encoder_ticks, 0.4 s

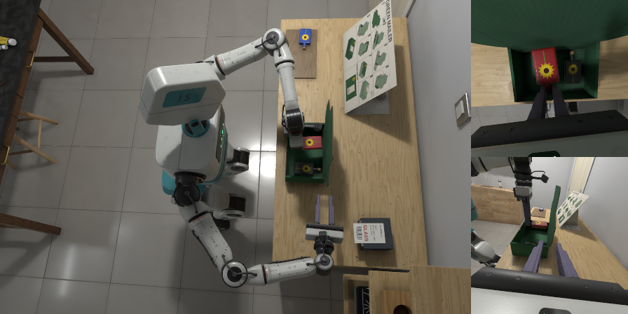R joints 80 56 -85 71 -23 73 90, 540 -192 169, 4 94 -34, 100 -4 0, 33. L joints 108 21 -101 102 -80 82 85, 432 51 111, 8 2 -100, 9 -100 -1, 16. Torso joints 294. Base. Camera 391 -502 1606, -13 30 -94, 99 8 -11
2956,2690,1078,2852,1782,2873,3077,33,3272,2290,898,3214,1142,2985,3011,16,294,0,0,2048

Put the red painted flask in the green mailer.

2956,2690,1079,2851,1783,2874,3076,33,3267,2247,907,3180,1140,2982,2965,0,295,0,0,2048
